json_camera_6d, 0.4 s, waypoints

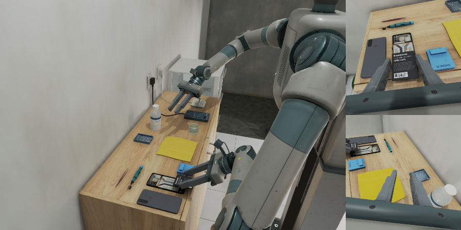R 5 -25 1232, -60 76 -26, -71 -35 61, 34. L 49 250 972, -78 40 47, 29 -44 85, 62. Base. Camera 726, 3 -88 -47
{"right": {"position": [0.005, -0.025, 1.232], "rotation": [-0.371, -0.545, -0.752, -0.711, -0.355, 0.608], "gripper": 0.034}, "left": {"position": [0.049, 0.250, 0.972], "rotation": [-0.548, -0.805, -0.228, 0.291, -0.439, 0.850], "gripper": 0.062}, "base": [0.000, 0.000, 0.000]}

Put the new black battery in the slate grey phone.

{"right": {"position": [0.005, -0.025, 1.232], "rotation": [-0.371, -0.545, -0.752, -0.711, -0.355, 0.608], "gripper": 0.034}, "left": {"position": [0.002, 0.254, 0.991], "rotation": [-0.556, -0.798, -0.230, 0.292, -0.447, 0.845], "gripper": 0.057}, "base": [0.000, 0.000, 0.000]}
